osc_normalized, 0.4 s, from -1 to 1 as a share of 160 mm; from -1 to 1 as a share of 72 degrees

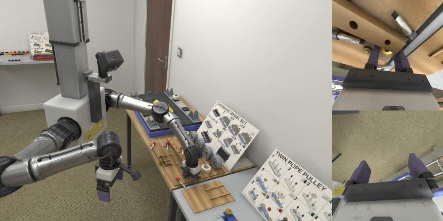R 406 -448 315, 0 0 -100, 0 -100 0, 94. L 650 0 12, 0 0 -100, 83 -56 0, 39. Base. Camera 689 -986 932, -18 87 -46, 97 23 7

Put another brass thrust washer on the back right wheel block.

[0.000, 0.000, 0.000, 0.000, 0.000, 0.000, -1.00, -0.001, 0.000, -0.005, 0.000, 0.000, 0.000, 0.99, 0.000, 0.000, 0.000]
